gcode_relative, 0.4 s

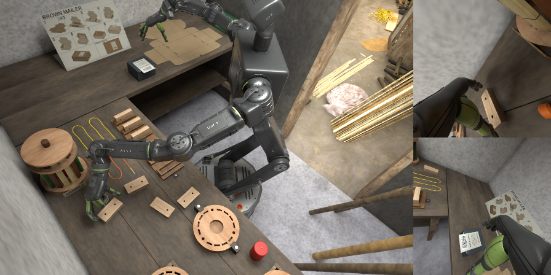R 468 -325 268, 0 0 -100, 100 0 0, 96, tips 15 -12 123, 21 106 124, 4 106 125, -13 107 122, -28 104 102. L 582 465 41, -44 30 -85, -56 -83 0, 96, tips 15 12 123, 23 -105 124, 6 -106 126, -10 -40 66, -22 -39 60. Base. Camera 307 892 1001, -9 -63 -77, -100 3 9

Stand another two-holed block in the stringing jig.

T2 G91 G1 X0.1 Y-0.4 Z-21.1 A0.0 B0.2 C0.0 S96.0
